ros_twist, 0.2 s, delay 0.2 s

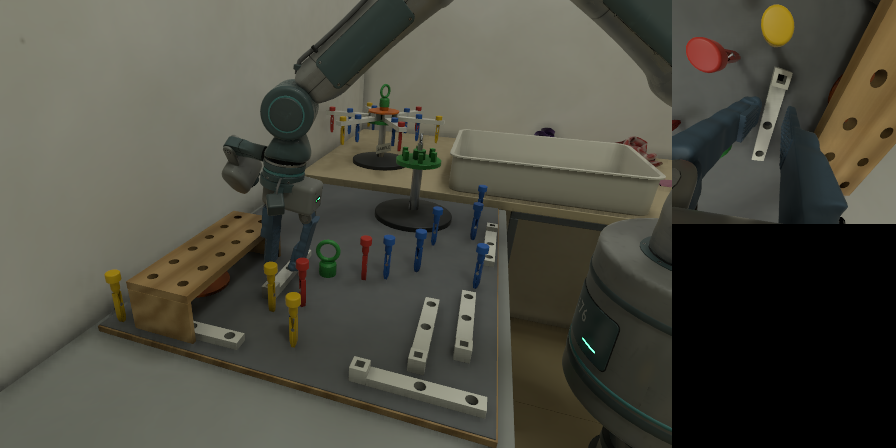R 690 43 60, 13 -2 -99, 98 -13 14, 29. Base. Camera 485 648 409, 15 -90 -41, -98 -18 3

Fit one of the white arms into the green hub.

twist: {linear: {x: 0.000, y: -0.006, z: 0.001}, angular: {x: 0.00, y: 0.00, z: 0.00}}
gripper: {position: 0.029}
cmd_vel: {linear: {x: 0.000, y: 0.000}, angular: {z: 0.00}}
